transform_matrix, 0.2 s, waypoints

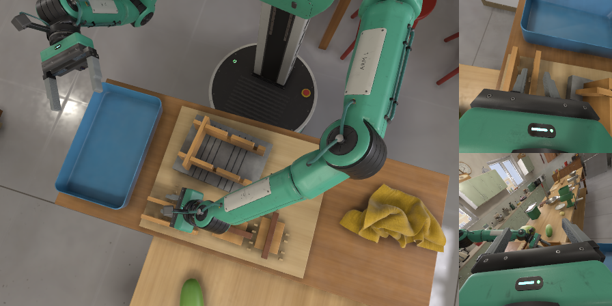R 605 -248 405, 76 65 -7, 58 -72 -38, 110. L 728 -26 89, 13 -71 -70, -99 -17 -1, 34. Camera 700 180 1051, -19 -11 -97, -45 90 -2
right matrix: 0.296 0.583 0.756 0.605 -0.244 -0.719 0.650 -0.248 0.924 -0.377 -0.071 0.405; gripper: 0.110
left matrix: 0.112 -0.986 0.127 0.728 -0.687 -0.169 -0.706 -0.026 0.718 -0.009 -0.696 0.089; gripper: 0.034

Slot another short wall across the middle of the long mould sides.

right matrix: 0.295 0.584 0.756 0.605 -0.243 -0.720 0.650 -0.248 0.924 -0.376 -0.070 0.405
left matrix: 0.111 -0.985 0.129 0.728 -0.687 -0.170 -0.706 -0.027 0.718 -0.010 -0.696 0.073
